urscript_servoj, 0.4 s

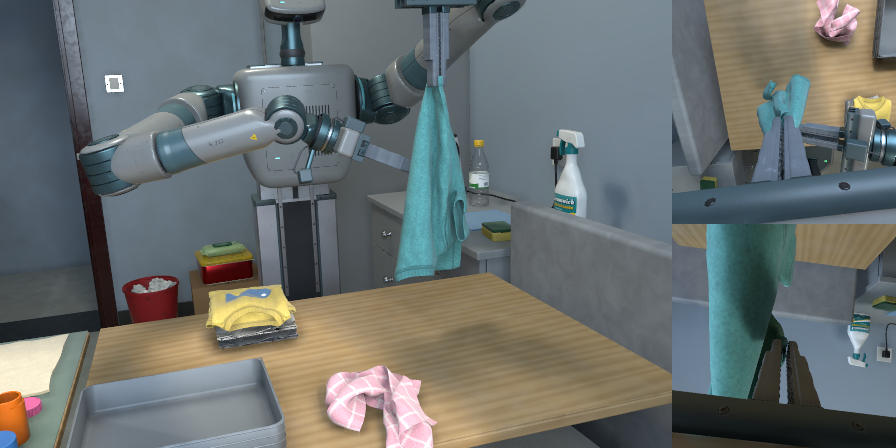R joints 78 28 -74 106 102 -39 -22, 576 138 306, 1 91 -41, -100 1 -1, 8. L joints 124 24 -100 73 119 -103 -123, 649 155 467, 0 0 -100, 14 -99 0, 3. Torso joints 683. Base. Camera 1679 -246 478, -95 20 -23, 21 98 -5
servoj([1.3639, 0.4807, -1.2956, 1.8485, 1.7823, -0.6800, -0.3778]) # right
rq_move(239) # right
servoj([2.1629, 0.4160, -1.7539, 1.2696, 2.0697, -1.7890, -2.1430]) # left
rq_move(250) # left
set_torso([0.683])
set_base([0.000, 0.000, 0.0000])

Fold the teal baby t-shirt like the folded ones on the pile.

servoj([1.3630, 0.4807, -1.2947, 1.8470, 1.7846, -0.6812, -0.3802]) # right
rq_move(249) # right
servoj([2.1629, 0.4159, -1.7536, 1.2693, 2.0698, -1.7894, -2.1443]) # left
